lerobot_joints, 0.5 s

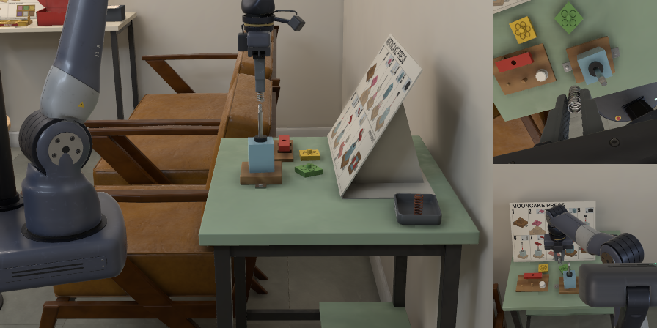R joints -18 26 72 0 82 34, 499 143 198, 1 0 -100, -28 -96 0, 16. Torso joints 420. Camera 94 -1392 566, 22 92 -33, 97 -24 -2
{"j1.pos": -17.9, "j2.pos": 25.7, "j3.pos": 72.0, "j4.pos": 0.0, "j5.pos": 81.9, "j6.pos": 34.1, "grip.pos": 15, "t1.pos": 420.1}

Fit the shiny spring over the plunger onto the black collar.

{"j1.pos": -13.7, "j2.pos": 22.2, "j3.pos": 75.1, "j4.pos": -0.2, "j5.pos": 82.6, "j6.pos": 29.9, "grip.pos": 11, "t1.pos": 420.1}
